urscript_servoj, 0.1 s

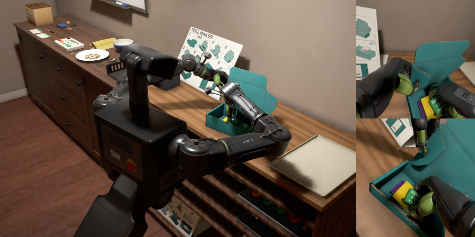R joints 84 24 -75 99 55 -82 57, 536 -22 41, 1 0 -100, 97 25 1, 41, tips 16 18 124, 21 74 125, 4 74 125, -12 74 122, -27 70 109. L joints 80 37 -63 88 78 -55 62, 606 57 137, -1 -70 -71, -100 2 0, 16, tips 13 -38 120, 21 -66 124, 4 -70 124, -13 -71 121, -28 -73 109. Torso joints 312. Base. Camera -675 -811 878, 64 59 -50, 67 -74 -1
servoj([1.4628, 0.4265, -1.3152, 1.7286, 0.9532, -1.4393, 0.9987]) # right
rq_move(147) # right
set_thumb([0.016, 0.018, 0.124]) # right
set_index([0.021, 0.074, 0.125]) # right
set_middle([0.004, 0.074, 0.125]) # right
set_ring([-0.012, 0.074, 0.122]) # right
set_little([-0.027, 0.070, 0.109]) # right
servoj([1.4011, 0.6419, -1.0951, 1.5310, 1.3550, -0.9676, 1.0864]) # left
rq_move(214) # left
set_thumb([0.013, -0.038, 0.120]) # left
set_index([0.021, -0.066, 0.124]) # left
set_middle([0.004, -0.070, 0.124]) # left
set_ring([-0.013, -0.071, 0.121]) # left
set_little([-0.028, -0.073, 0.109]) # left
set_torso([0.312])
set_base([0.000, 0.000, 0.0000])

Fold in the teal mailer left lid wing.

servoj([1.4541, 0.4262, -1.3240, 1.7289, 0.9469, -1.4352, 1.0001]) # right
rq_move(185) # right
set_thumb([0.017, 0.039, 0.120]) # right
set_index([0.021, 0.063, 0.124]) # right
set_middle([0.004, 0.067, 0.123]) # right
set_ring([-0.012, 0.071, 0.121]) # right
servoj([1.4117, 0.6242, -1.1093, 1.5314, 1.2893, -0.9695, 1.1721]) # left
rq_move(206) # left
set_thumb([0.015, -0.034, 0.122]) # left
set_index([0.021, -0.067, 0.124]) # left
set_ring([-0.013, -0.067, 0.121]) # left
set_little([-0.027, -0.069, 0.109]) # left
